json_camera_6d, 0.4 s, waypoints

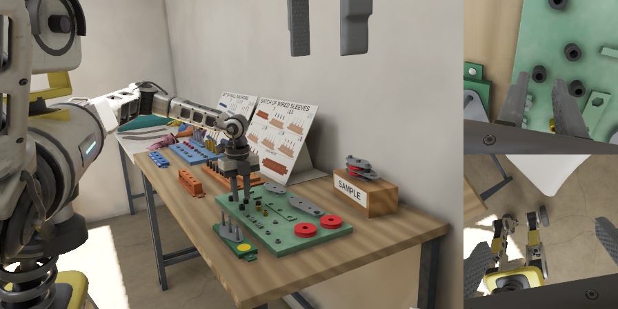R 88 -108 347, 9 96 27, 18 25 -95, 110. L 29 122 1056, 8 96 27, 92 -18 36, 26. Base. Camera 1308, -9 -96 -27
{"right": {"position": [0.088, -0.108, 0.347], "rotation": [0.980, -0.132, 0.151, 0.180, 0.254, -0.950], "gripper": 0.110}, "left": {"position": [0.029, 0.122, 1.056], "rotation": [-0.395, -0.219, 0.893, 0.915, -0.181, 0.360], "gripper": 0.026}, "base": [0.000, 0.000, 0.000]}

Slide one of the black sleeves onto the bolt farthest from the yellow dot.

{"right": {"position": [0.088, -0.108, 0.347], "rotation": [0.980, -0.132, 0.151, 0.180, 0.253, -0.950], "gripper": 0.110}, "left": {"position": [0.030, 0.151, 1.063], "rotation": [-0.395, -0.219, 0.892, 0.915, -0.183, 0.360], "gripper": 0.026}, "base": [0.000, 0.000, 0.000]}
